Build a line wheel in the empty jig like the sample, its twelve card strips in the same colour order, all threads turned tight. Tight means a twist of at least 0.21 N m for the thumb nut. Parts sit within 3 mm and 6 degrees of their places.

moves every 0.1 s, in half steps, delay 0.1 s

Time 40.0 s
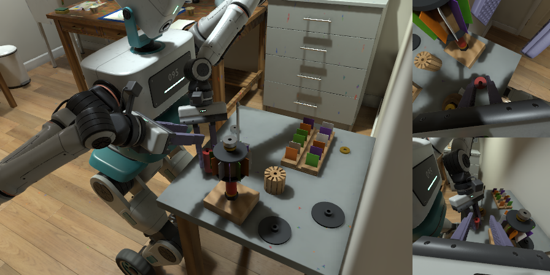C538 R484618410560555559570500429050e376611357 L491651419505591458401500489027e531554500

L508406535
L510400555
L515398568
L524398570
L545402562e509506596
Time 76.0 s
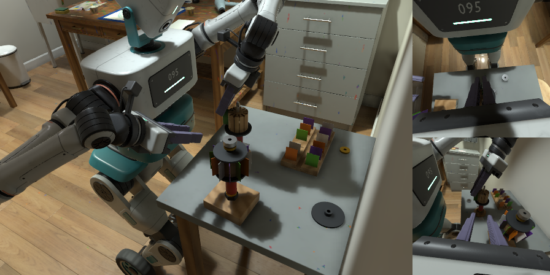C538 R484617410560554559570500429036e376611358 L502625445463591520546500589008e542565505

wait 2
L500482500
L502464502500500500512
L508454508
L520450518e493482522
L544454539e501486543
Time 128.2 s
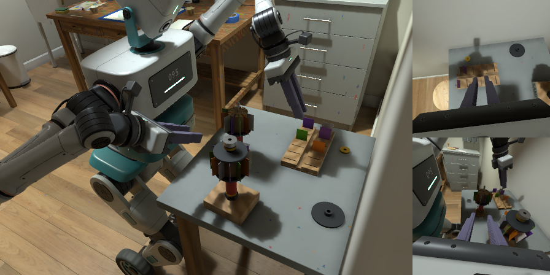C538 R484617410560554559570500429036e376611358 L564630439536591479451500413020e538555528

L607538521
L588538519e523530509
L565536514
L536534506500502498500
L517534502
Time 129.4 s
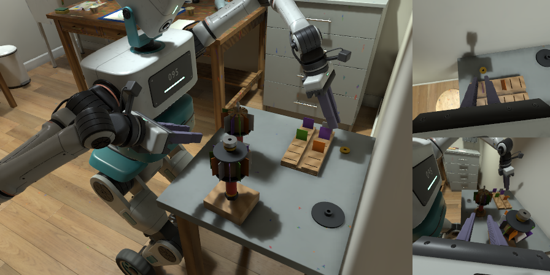C538 R484617410560554559570500429036e376611358 L586643444536591478449500414020e545565530

L500516498e508514498
L498530498e514526499
L498538500e514524497
L500534500e509516496
L500522500e505508495
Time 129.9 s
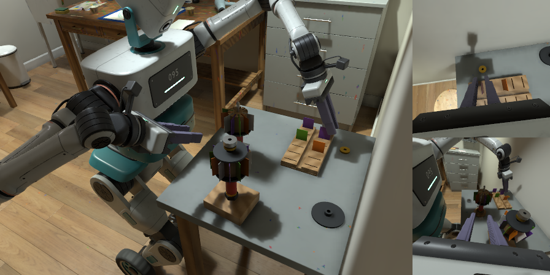C538 R484617410560554559570500429036e376611358 L586650443536591478449500414020e548570530

Le502504498
hold
L500500500502500500480
hold
L500500500500500500500
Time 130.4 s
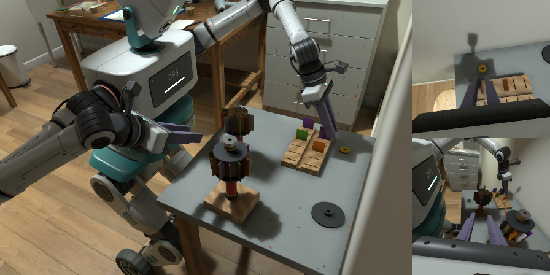C538 R484617410560554559570500429036e376611357 L586651443537591479449501414020e548570529

L500500500
hold
hold
hold
hold
L500484500
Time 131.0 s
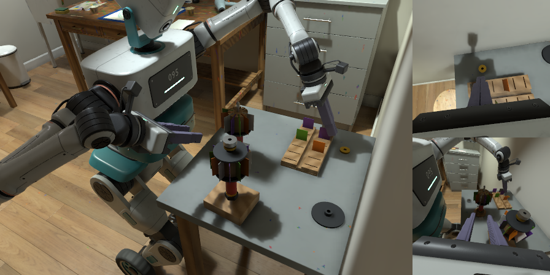C538 R484617410560554559570500429036e376611357 L586651443537591479449500414000e548570529

L500464500
L496440499500498500500
L487426499500496500500
L462426496500490500500
L435432494500482500500
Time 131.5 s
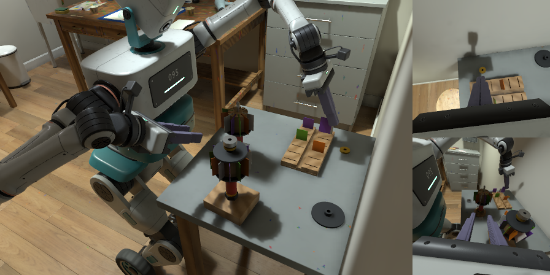C538 R484617410560554559570500429036e376611357 L584637443537590479451500413000e544564530

L416434492500476500500
L406438492500472500500e455440471
L400440492500472502500e449440464
L400440492500472502500
L400442492500472502500
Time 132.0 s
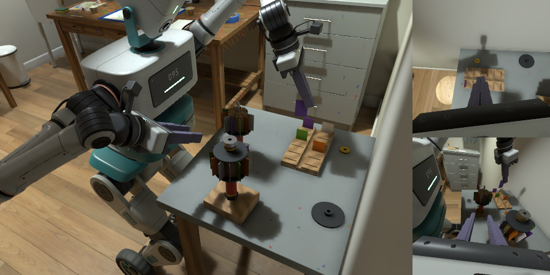C538 R484617410560554559570500429036e376611358 L559619441541590488473500404000e532549523

L400442492500472500500
L404444491500472500500
L410452494502474502500
L427478494500478502500
L448504495500484500500
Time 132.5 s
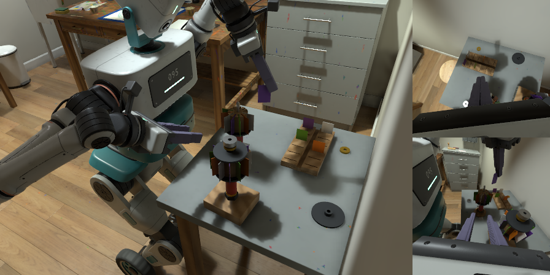C538 R484618410560554559570500429036e376611358 L533605439543590499498500400000e517539513

L473522498
L489528498500498502500
L500520500
hold
hold
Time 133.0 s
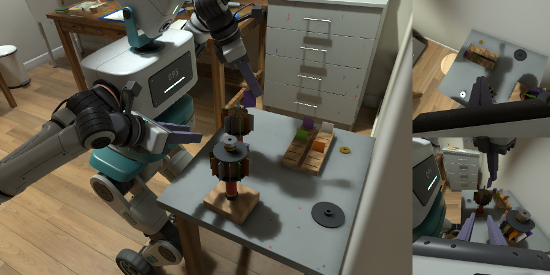C538 R484617410560554559570500429036e376611358 L528610439542591502504500400000e516539510

L500500500
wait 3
L500508500
L500516502
L502520502e498500498
L500522500
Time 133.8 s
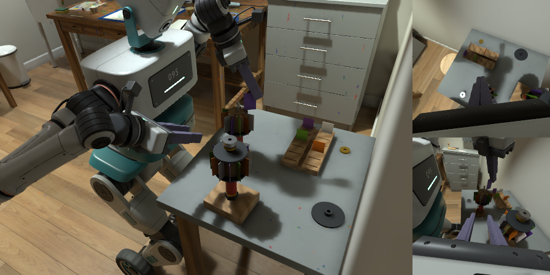C538 R484618410560554559570500429036e376611358 L528612439542591502504500400000e516540510

L500532500
L500540500
L500544502500498500500
L498540500
L496530499500498500500
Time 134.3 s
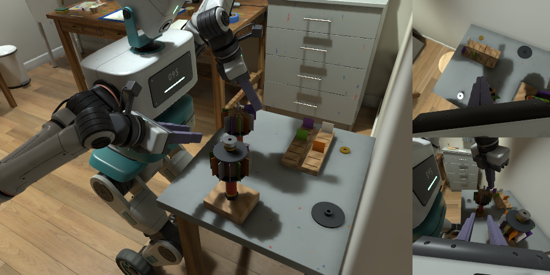C538 R484617410560554559570500429036e376611358 L528623439543590502505500400000e518541508

L494520501
L496510501
hold
hold
L500500500500500500510
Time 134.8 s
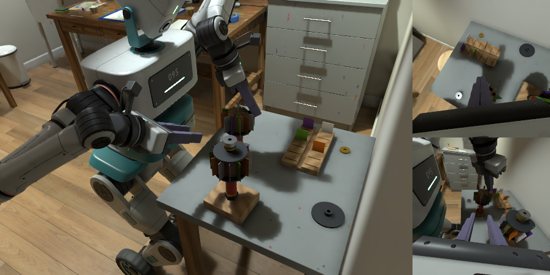C538 R484617410560554559570500429036e376611358 L527625439542591503505500400000e518541507

L500500500500500500509
hold
hold
hold
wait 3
L500480500
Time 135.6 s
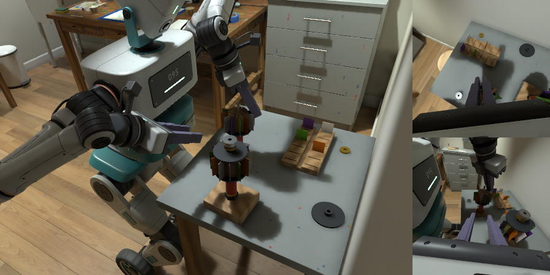C538 R484617410560554559570500429036e376611358 L527625439542591503505500400008e518541507

L502464500500502500512
L519470504500510500500
L541488511500520500500
L568520520500534500500
L588548525500544500500
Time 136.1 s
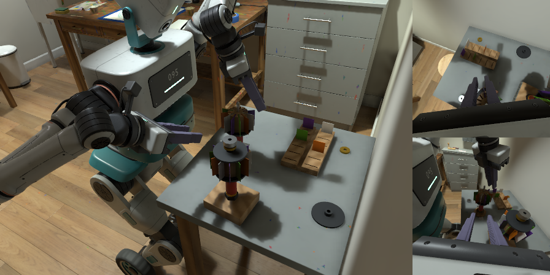C538 R484617410560554559570500429036e376611358 L533620441542591498494500400020e524543516

L599562529500550500500
L594562528500550500500e564556582
L577556524500542498500
L557550518500530498500
L533544511500518500500
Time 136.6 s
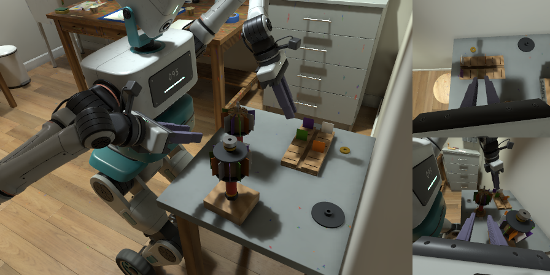C538 R484617410560554559570500429036e376611358 L557636448538591480454500411020e539557534

L515538503
L504522501
hold
L500500500
hold
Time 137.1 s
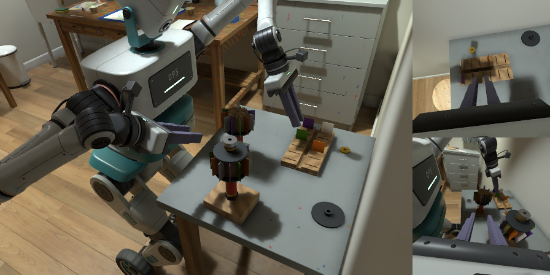C538 R484617410560554559570500429036e376611358 L560643449536591478449500414020e541560535

hold
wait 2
L500510500500502500500
L500522500
L498530502
L500530500
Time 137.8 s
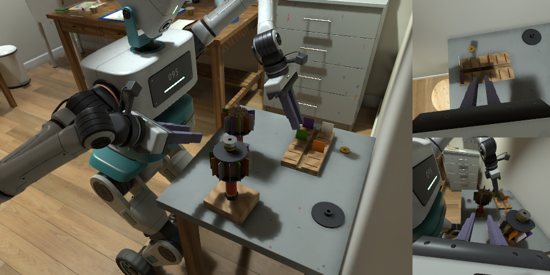C538 R484617410560554559570500429036e376611358 L560647449536591478448500414020e543562534

L500530500
L500526500
L500514500e499498494
hold
hold
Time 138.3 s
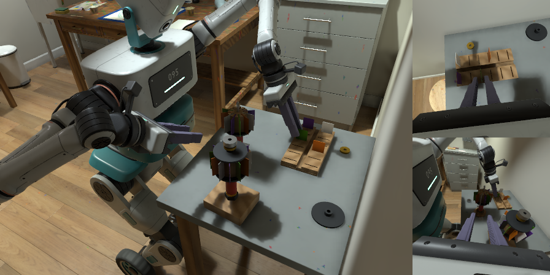C538 R484618410560554559570500429036e376611358 L560652449536591478448500414020e543563533

L500500500500500500480
hold
hold
hold
hold
hold
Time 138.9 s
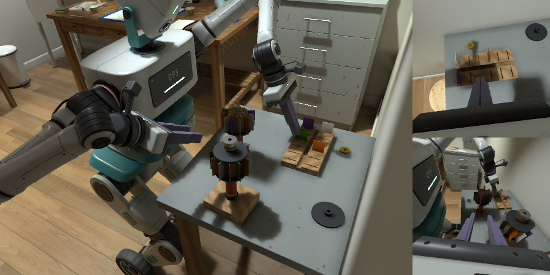C538 R484617410560554559570500429036e376611358 L560652449536591478448500414000e543563533

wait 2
L500482500
L500460500
L496436499500506500500
L491422498500516500500
L476420493500542500500
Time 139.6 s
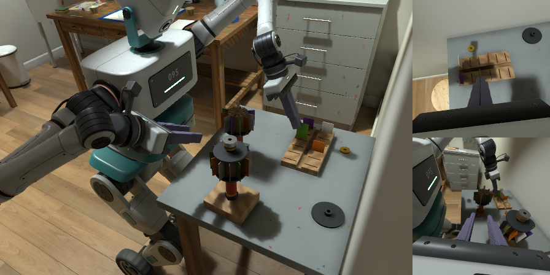C538 R484617410560554559570500429036e376611358 L560642448536591477445500416000e541560537

L459428489500568500500
L448434489500582500500e501522551
L444438490500590500500e504524538
L444440490500592500500
L443440492500592500500
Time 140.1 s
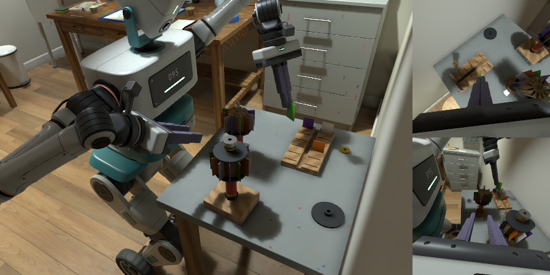C538 R484617410560554559570500429036e376611358 L547622446513590459405500470000e542565549

L443440494500592500500
L441444495502592500500
L442454497502590500500e514502454
L444468498500588500500e513502450
L449484501498584500500e515508447
